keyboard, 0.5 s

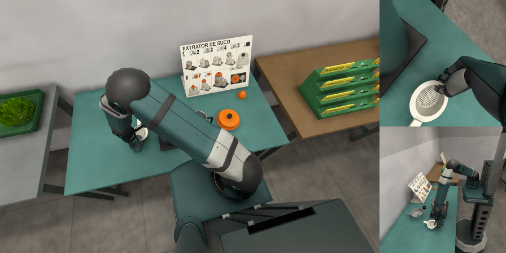R -267 824 334, -7 80 60, 10 60 -79, 0, tips 14 34 124, 22 48 125, 4 49 125. Base. Head -14 63. Camera 848, 0 89 46, 100 0 0

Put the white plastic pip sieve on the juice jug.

> r38 w3 e4 j1 thumb 0 2 0 index 1 1 1 middle 0 -1 1
